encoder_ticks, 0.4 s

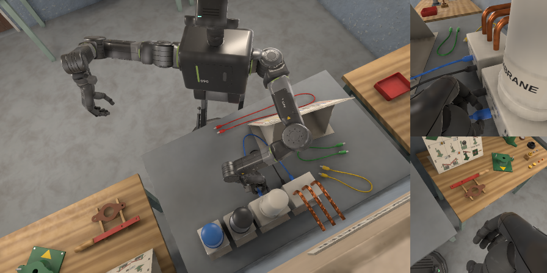R joints 130 97 -92 118 102 -105 57, 278 -410 1202, -22 42 -88, 84 -38 -39, 28, tips 15 25 124, 21 69 125, 4 68 125, -12 69 122, -28 71 110. L joints 85 26 -119 90 71 -100 -152, 458 264 886, 42 27 -87, 61 -79 5, 5, tips 8 -36 122, 15 -65 126, 7 -45 62, -10 -44 56, -22 -42 50. Torso joints 369. Base. Camera 740 132 2089, -40 -13 -91, -17 98 -6
3522,3157,1001,3392,3211,858,2701,28,15,25,124,21,69,125,4,68,125,-12,69,122,-28,71,110,3017,2344,689,3073,2853,912,323,5,8,-36,122,15,-65,126,7,-45,62,-10,-44,56,-22,-42,50,369,0,0,2048

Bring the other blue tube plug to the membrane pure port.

3522,3157,1001,3392,3211,858,2701,28,15,25,124,21,69,125,4,68,125,-12,69,122,-28,71,110,3017,2348,682,3102,2838,915,328,17,14,-25,124,15,-70,125,7,-45,69,-10,-42,61,-22,-40,55,369,0,0,2048
